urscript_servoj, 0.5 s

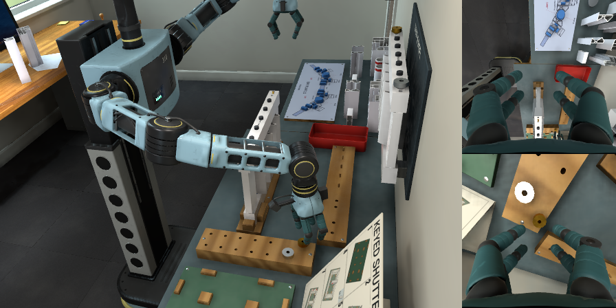R joints 90 34 -107 53 -79 72 78, 622 -292 75, 7 4 -100, -50 86 0, 40, tips 19 -28 131, 19 28 131, -19 28 131, -19 -28 131. L joints 132 68 -107 93 -73 111 26, 438 384 350, 1 0 -100, 100 1 1, 50, tips 18 33 131, 19 -33 131, -19 -33 131, -19 33 131. Torso joints 656. Base. Camera 733 -1052 834, -30 77 -56, 95 30 -10
servoj([1.5649, 0.5927, -1.8631, 0.9274, -1.3791, 1.2497, 1.3538]) # right
rq_move(164) # right
set_thumb([0.019, -0.028, 0.131]) # right
set_index([0.019, 0.028, 0.131]) # right
set_middle([-0.019, 0.028, 0.131]) # right
set_ring([-0.019, -0.028, 0.131]) # right
servoj([2.3125, 1.1921, -1.8678, 1.6240, -1.2775, 1.9408, 0.4546]) # left
rq_move(142) # left
set_thumb([0.018, 0.033, 0.131]) # left
set_index([0.019, -0.033, 0.131]) # left
set_middle([-0.019, -0.033, 0.131]) # left
set_ring([-0.019, 0.033, 0.131]) # left
set_torso([0.656])
set_base([0.000, 0.000, 0.0000])

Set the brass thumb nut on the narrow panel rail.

servoj([1.5517, 0.5859, -1.8652, 0.9219, -1.3833, 1.2331, 1.3542]) # right
servoj([2.3117, 1.1913, -1.8681, 1.6230, -1.2774, 1.9405, 0.4542]) # left
set_thumb([0.018, 0.033, 0.130]) # left
set_base([0.000, 0.000, 0.0001])
